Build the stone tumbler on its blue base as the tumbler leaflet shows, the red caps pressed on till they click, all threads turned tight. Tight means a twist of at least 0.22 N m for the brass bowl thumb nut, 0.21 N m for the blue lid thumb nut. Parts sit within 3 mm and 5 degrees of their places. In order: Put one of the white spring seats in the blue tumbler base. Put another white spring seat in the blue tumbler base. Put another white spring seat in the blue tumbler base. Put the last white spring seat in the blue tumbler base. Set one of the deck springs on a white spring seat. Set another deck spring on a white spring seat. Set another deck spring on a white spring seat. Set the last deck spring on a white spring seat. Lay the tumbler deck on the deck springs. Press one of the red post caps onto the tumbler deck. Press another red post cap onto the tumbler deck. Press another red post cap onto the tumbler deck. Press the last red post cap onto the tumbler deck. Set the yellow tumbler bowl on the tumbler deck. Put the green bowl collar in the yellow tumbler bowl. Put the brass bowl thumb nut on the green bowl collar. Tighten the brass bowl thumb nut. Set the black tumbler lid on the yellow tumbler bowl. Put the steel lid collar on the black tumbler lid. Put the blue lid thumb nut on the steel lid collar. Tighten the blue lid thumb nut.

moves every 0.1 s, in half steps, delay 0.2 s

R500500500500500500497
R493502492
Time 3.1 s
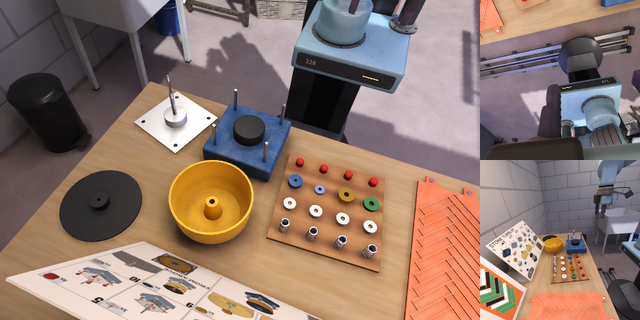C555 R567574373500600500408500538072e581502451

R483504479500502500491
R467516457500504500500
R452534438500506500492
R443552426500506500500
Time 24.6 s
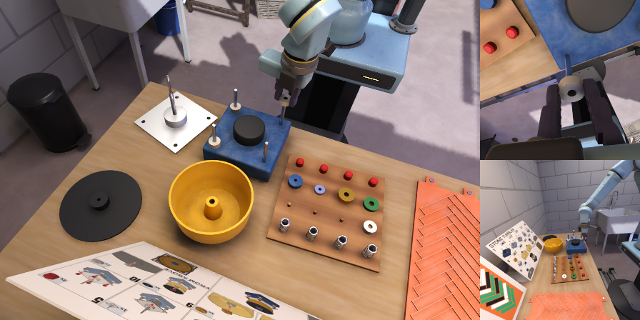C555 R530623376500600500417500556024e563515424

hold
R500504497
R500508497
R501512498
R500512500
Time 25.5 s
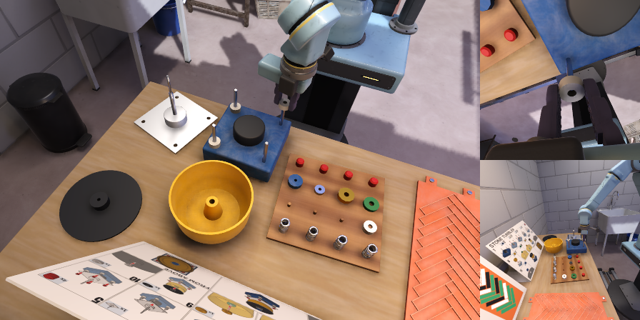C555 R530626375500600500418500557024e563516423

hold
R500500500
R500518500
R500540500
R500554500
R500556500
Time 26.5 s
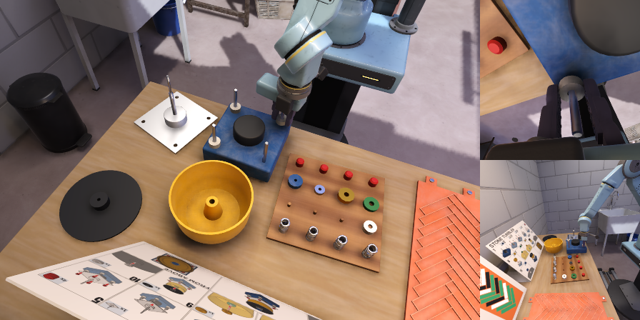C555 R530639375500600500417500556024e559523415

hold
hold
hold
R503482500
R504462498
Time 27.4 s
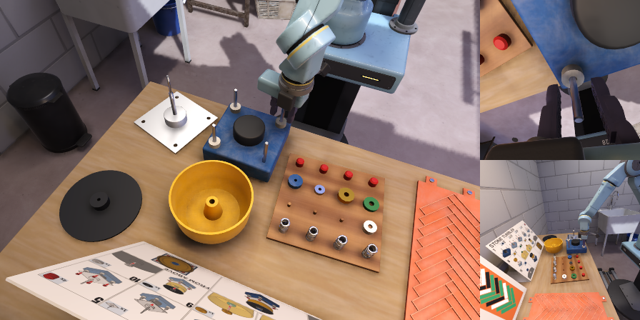C555 R530633375500600500417500556032e561520418

R526468460500500500500
R541484433
R556498412e532526452
R563508402
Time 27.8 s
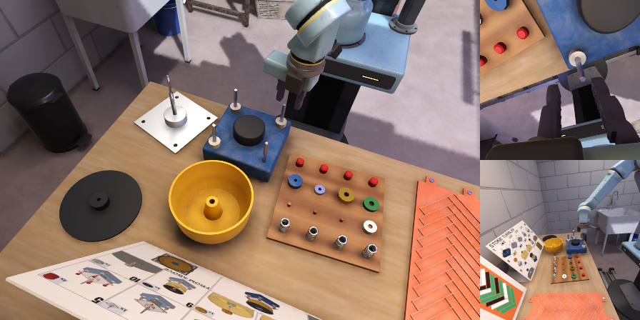C555 R533621371500600500418500557032e565516423

R564518400
R563522402500500500503
R564528400
R563534402
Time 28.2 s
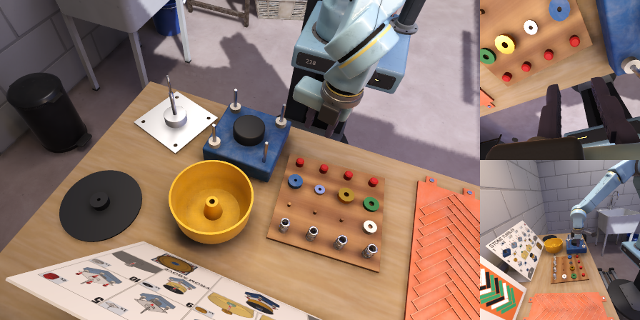C555 R547622351500600500418500557032e573523411

R562542404
R559550407
R554558418
R544564430
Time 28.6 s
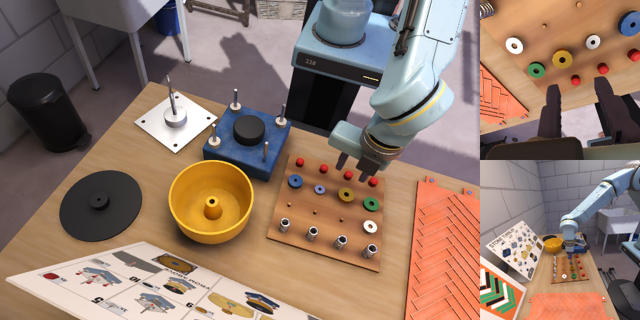C555 R561630329500600501417500556035e579536397

R527558455
R513546477
R503522492
R501506498
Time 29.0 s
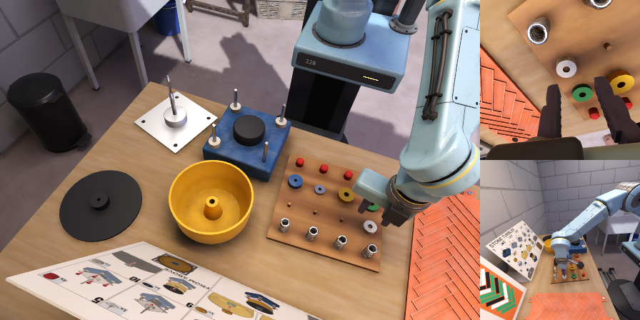C555 R571643315500600501417500556035e584553386

hold
hold
R499514502
R499528502500500500495
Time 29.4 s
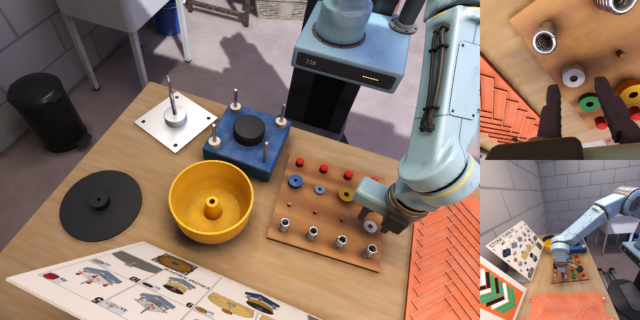C555 R571645314500600500417500556035e584555385

R498530503
R495522504
hold
R499504502
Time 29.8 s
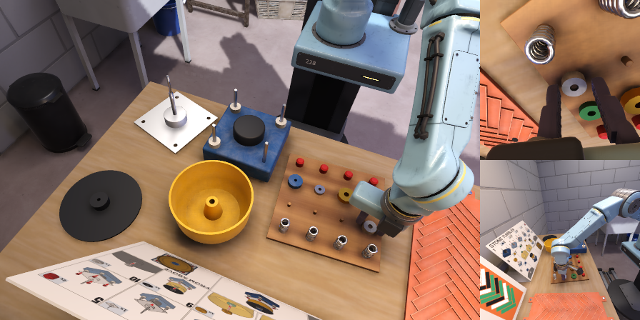C555 R571650314500600500417500556030e584558384

hold
R500500500500500500470
hold
hold
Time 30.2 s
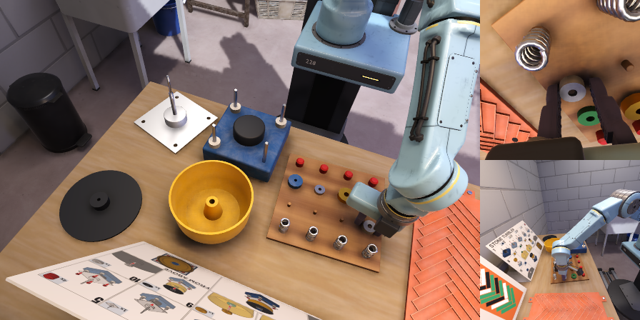C555 R571651315500600500417500556030e583558384

hold
hold
hold
hold
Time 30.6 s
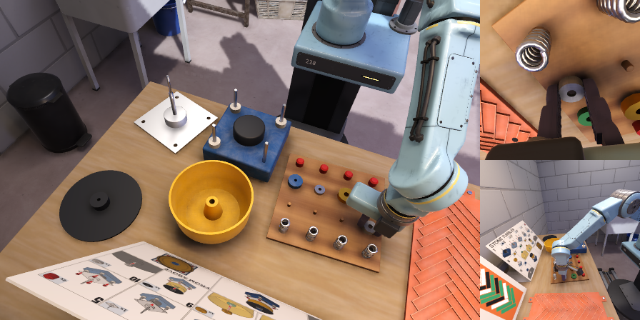C555 R571651314500600500417500556023e583558383

hold
R500482500
R499462502
R488442509
R477432517
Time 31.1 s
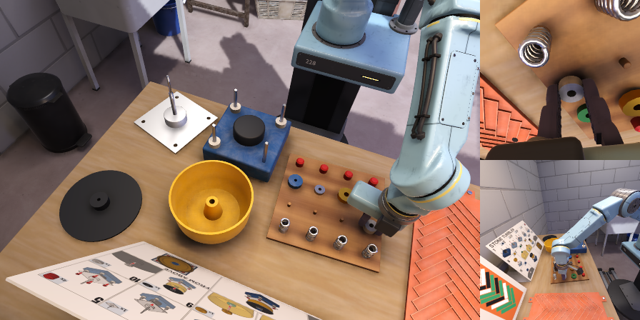C555 R571649314500600500417500556023e583557384

R455428529
R438434541
R422442551
R418452558
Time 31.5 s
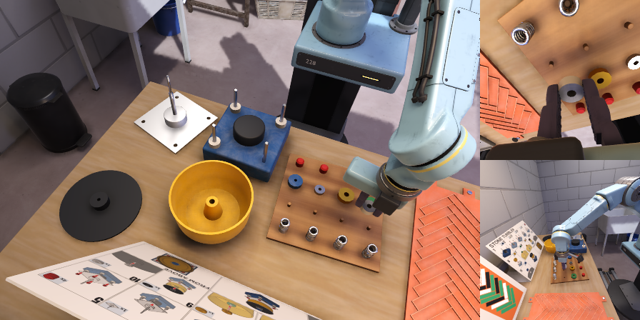C555 R564634319500600500417500556023e581547389

R411462560
R410470562
R408478563
R408484563
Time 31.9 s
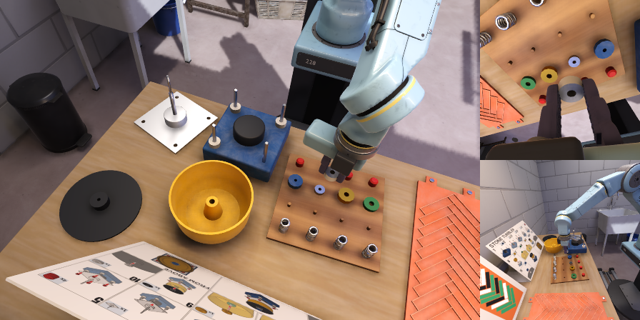C555 R545625331500600500417500556023e572536398

R412492558
R421498553
R442506539
R466512524
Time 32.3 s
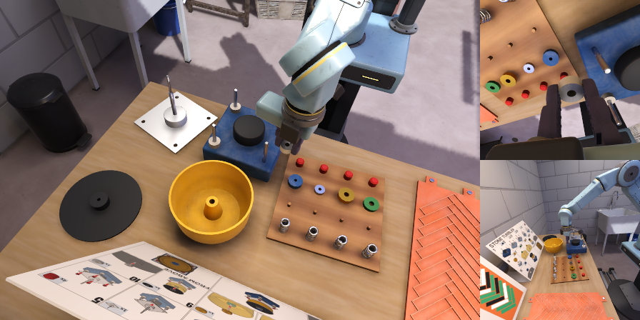C555 R525622344500600500417500556023e561530406

R485508509
R495502504
hold
hold
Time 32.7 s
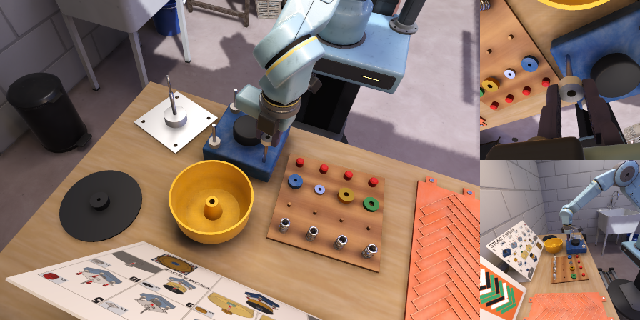C555 R518623349500600500417500556023e557530408

hold
R500504500
R500508500
R500512500
R502512501
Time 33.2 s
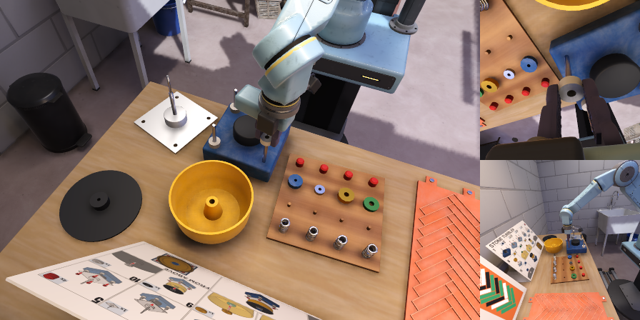C555 R518624349500600500417500556023e556530408

R500512500
R500508500
hold
hold
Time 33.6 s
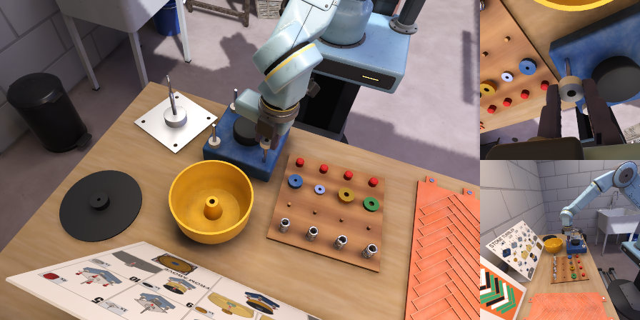C555 R518626349500600500417500556023e556531407

hold
R500522500
R500544500
R500558500
R500556500
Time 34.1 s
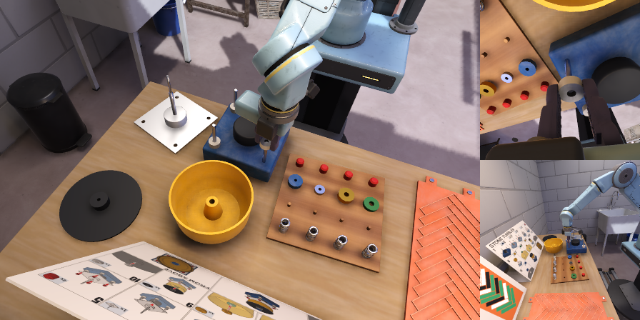C555 R518628349500600500417500556023e556532406

R500544500
R500528500500500500510
R500512500500500500509
hold
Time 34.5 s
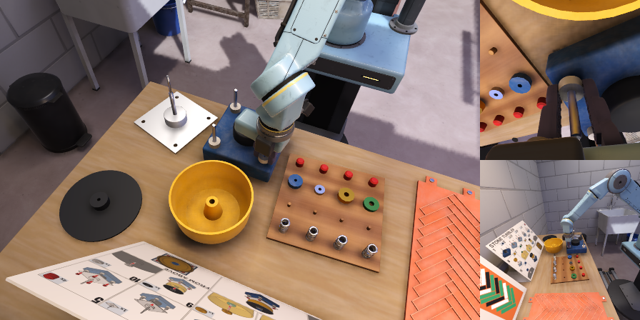C555 R518640349500600500417500556023e554537402

hold
hold
hold
R503482500
